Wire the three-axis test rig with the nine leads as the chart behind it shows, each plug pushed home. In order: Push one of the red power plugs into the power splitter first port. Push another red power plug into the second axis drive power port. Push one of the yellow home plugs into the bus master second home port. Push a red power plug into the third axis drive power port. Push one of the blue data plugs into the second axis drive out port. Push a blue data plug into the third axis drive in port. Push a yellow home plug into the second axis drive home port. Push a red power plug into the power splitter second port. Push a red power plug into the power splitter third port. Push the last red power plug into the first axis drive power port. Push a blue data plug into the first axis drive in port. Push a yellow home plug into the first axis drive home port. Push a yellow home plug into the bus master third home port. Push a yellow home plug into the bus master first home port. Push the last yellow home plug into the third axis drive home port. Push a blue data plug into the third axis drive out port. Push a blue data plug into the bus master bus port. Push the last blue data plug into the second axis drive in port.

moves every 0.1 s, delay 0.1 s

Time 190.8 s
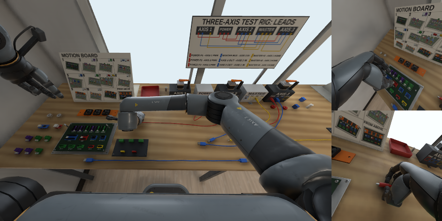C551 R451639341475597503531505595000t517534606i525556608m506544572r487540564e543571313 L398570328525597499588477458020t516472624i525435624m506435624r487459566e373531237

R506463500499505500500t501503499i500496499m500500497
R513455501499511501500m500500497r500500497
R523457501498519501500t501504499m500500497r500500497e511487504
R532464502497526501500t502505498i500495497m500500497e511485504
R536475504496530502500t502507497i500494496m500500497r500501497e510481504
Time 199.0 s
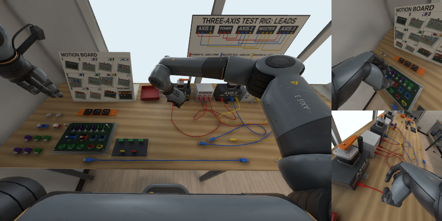C551 R509618361486596526597519484005t517531608i525562609m506543575r487540567e566545316 L398569328525597499588477458020t516472624i525435624m506435624r487459566e373530237

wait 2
R500500500t500497504i500505506m500500504
Rt499486513i501518515m500505522
Rt499470516i503534516m500526542
Rt500464511i503535509m500549544
Rt501470503i503527500m500558528
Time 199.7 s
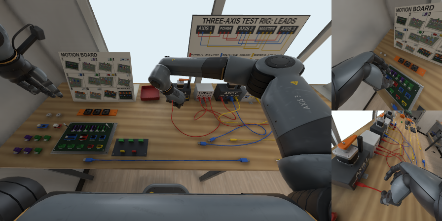C551 R509618361486596525597519484044t516511623i527587626m506554607r487540567e566545316 L398569328525597499588477458020t516472624i525435624m506435624r487459566e373530237

Rm500539509
Rt500492498m500521500
hold
hold
R505500496500495499500t500511502i499494501m500493500
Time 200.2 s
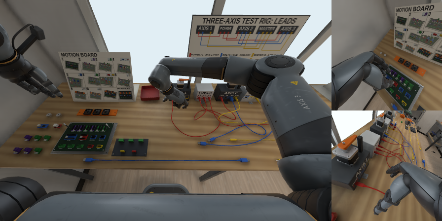C551 R509618361486596525597519484096t517487622i529605624m506606624r487540567e566545316 L398569328525597499588477458020t516472624i525435624m506435624r487459566e373530237

R511500492501489498500i499489501m500488500
R517500487501483497500t500511501i499489500m500488500
R522500483500479496500t500510500i499492499m500488500
R527501479500475495500t500510500i499493499m500488500
R528501478500473495500t500512500i499489500m500488500
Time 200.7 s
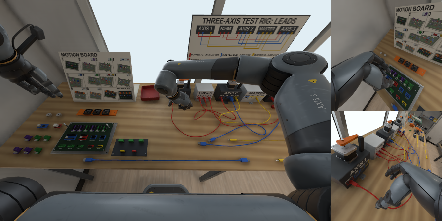C551 R517618355484596522598514512073t517502624i528592625m506591624r487540567e579539311 L398569328525597499588477458020t516472624i525435624m506435624r487459566e373530237

R529501477500472495500t500513500i499488500m500488500
R529501477500472495500t500511500i499488500m500488500
R529501476501472495500t500510500i499488500m500488500
R529500477501472494500t500509500i499489500m500490500
R529500477500471494500t500509500i499495500m500495500
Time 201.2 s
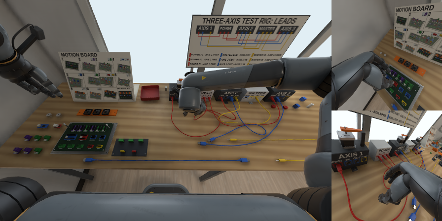C551 R533618342484597515580504560039t517518624i526574625m506573625r487540567e599532297 L398569328525597499588477458020t516472624i525435624m506435624r487459566e373530237

R529501477500471495500t500503500i500496500m500497500
R529501477500472495500t500503500
R528501477500472495500t500505499i500495499m500496499r500500499
R528500477501472495500t500502500i500499500m500499500r500500501e528494436
R528500476501472495500r500500501
